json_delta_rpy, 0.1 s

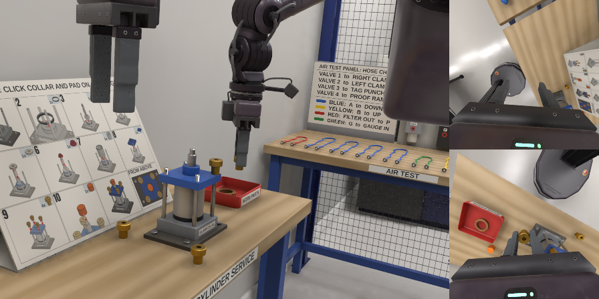R 439 -182 133, 1 0 -100, -55 84 0, 23. L 378 275 293, 0 0 -100, 88 -48 0, 62. Base. Camera 27 678 358, 45 -87 -21, -88 -48 8

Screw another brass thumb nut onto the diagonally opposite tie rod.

{"right": {"position": {"x": 6.3, "y": 12.5, "z": 16.1}, "rotation": {"roll": -0.3, "pitch": 0.3, "yaw": 10.2}, "grip": 0.00}}
